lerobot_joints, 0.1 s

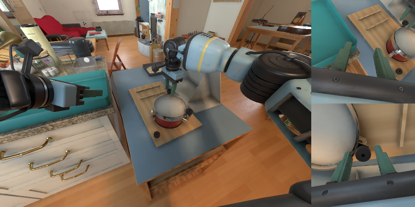R joints 131 15 -100 54 -79 89 -75, 664 -146 119, 1 1 -100, 92 39 1, 44. L joints 151 59 -103 135 -119 55 65, 517 158 249, 73 -36 -58, -44 -90 0, 43. Torso joints 331. Base. Head -8 44. Camera 220 -11 455, 72 -9 -69, -13 -99 0
{"right_j1.pos": 130.7, "right_j2.pos": 15.5, "right_j3.pos": -99.5, "right_j4.pos": 54.1, "right_j5.pos": -79.1, "right_j6.pos": 88.6, "right_j7.pos": -75.3, "right_grip.pos": 40, "left_j1.pos": 150.9, "left_j2.pos": 58.6, "left_j3.pos": -103.3, "left_j4.pos": 135.0, "left_j5.pos": -119.0, "left_j6.pos": 55.4, "left_j7.pos": 64.6, "left_grip.pos": 39, "t1.pos": 330.6, "forward.pos": 0.0, "left.pos": 0.0, "turn_left.pos": 0.0, "pan.pos": -7.5, "tilt.pos": 43.8}

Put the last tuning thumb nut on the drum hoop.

{"right_j1.pos": 132.0, "right_j2.pos": 15.6, "right_j3.pos": -99.0, "right_j4.pos": 54.5, "right_j5.pos": -78.6, "right_j6.pos": 89.9, "right_j7.pos": -75.0, "right_grip.pos": 40, "left_j1.pos": 150.9, "left_j2.pos": 58.7, "left_j3.pos": -103.3, "left_j4.pos": 135.0, "left_j5.pos": -119.0, "left_j6.pos": 55.5, "left_j7.pos": 64.6, "left_grip.pos": 39, "t1.pos": 330.6, "forward.pos": 0.0, "left.pos": 0.1, "turn_left.pos": 0.0, "pan.pos": -7.6, "tilt.pos": 43.8}
